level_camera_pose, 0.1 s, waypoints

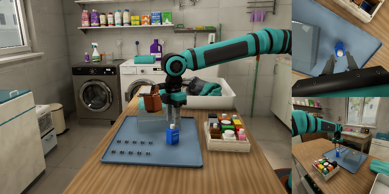R 98 362 869, -1 100 0, 54 0 -84, 35. Base. Camera 1293, -1 29 96, 100 3 0
R525590467499600500554500416035 B500500500

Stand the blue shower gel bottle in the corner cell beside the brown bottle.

R525596467 B500501500
